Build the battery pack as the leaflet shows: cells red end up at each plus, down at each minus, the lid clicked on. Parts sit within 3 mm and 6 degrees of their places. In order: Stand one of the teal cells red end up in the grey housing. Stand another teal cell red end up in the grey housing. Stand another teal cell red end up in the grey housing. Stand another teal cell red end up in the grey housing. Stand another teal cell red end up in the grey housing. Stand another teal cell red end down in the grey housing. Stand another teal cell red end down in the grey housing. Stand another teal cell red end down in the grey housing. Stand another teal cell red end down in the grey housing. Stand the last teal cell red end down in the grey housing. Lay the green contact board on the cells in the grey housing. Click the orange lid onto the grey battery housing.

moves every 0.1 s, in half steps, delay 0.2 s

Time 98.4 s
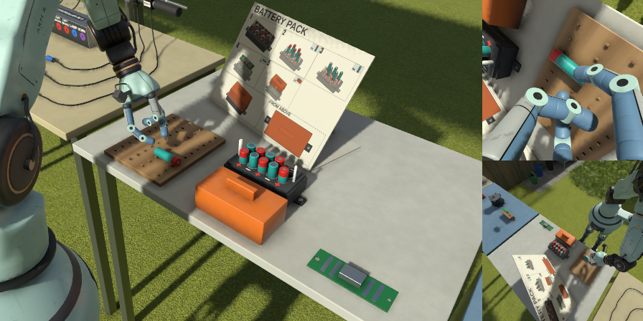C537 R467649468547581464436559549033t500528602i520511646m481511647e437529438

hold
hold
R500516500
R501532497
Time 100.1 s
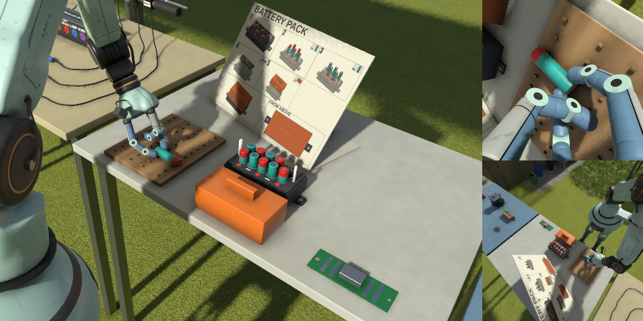C537 R467658468547581464436559549025t500528603i516505645m484504645e438534442

Rm515498494
hold
Ri482497491
hold
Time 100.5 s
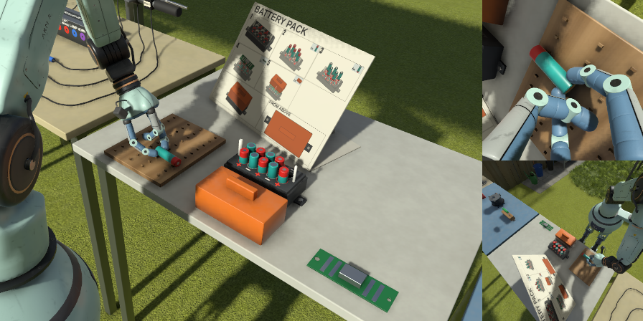C537 R467658468547581464436559549024t500528603i515506645m484503645e438534442

hold
R504470499500502500500
R513442496503508497500
R536434489516532484500
R556440484527556473500
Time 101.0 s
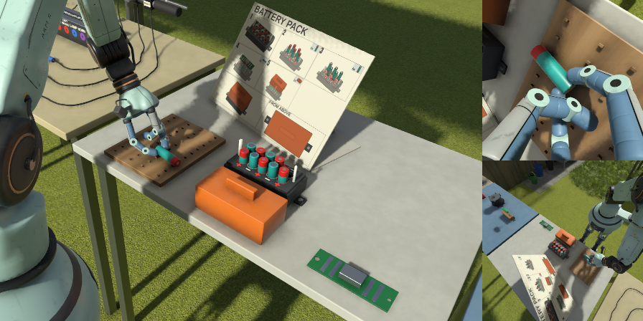C537 R468656468547581464436559550025t500528602i514506645m484503645e438533441

R564454484530566468500
R564466484528570464500
R562476485528570462500
R560480485529570459500
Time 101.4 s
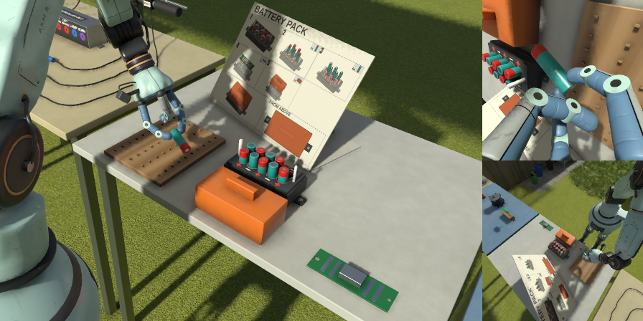C537 R480642464547579460476555580025t500528602i514506645m484503645e443526433

R558484486529568457500
R557484486528568456500
R555486487528566456500
R554488485527566454500
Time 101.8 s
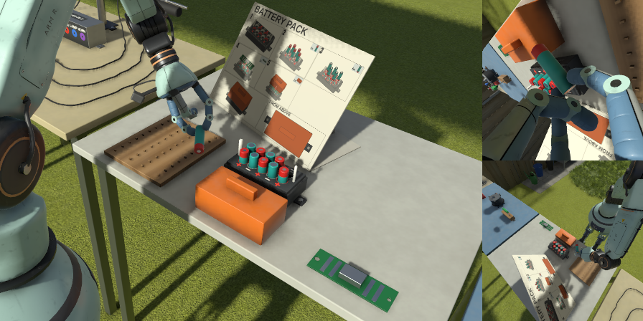C537 R493638461547574452536534587025t500528603i514506645m483503645e449528433

R554488485527564452500
R553488488527562452500
R555488487527562452500
R554488485526562450500
